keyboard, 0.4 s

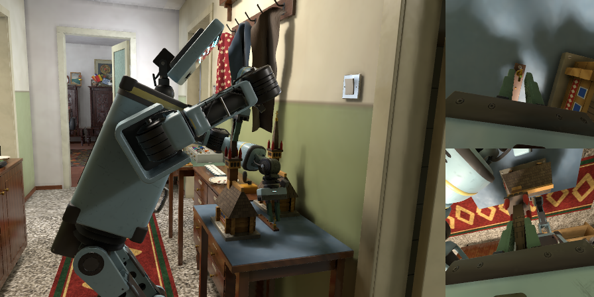R 50 159 1286, -17 98 -6, 30 -1 -95, 19. L 219 474 1256, 10 94 -33, -96 -1 -29, 20. Base. Camera 517, 0 16 99, 100 -3 0

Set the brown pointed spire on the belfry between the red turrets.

R> f8 z17 L> f3 s1 x20
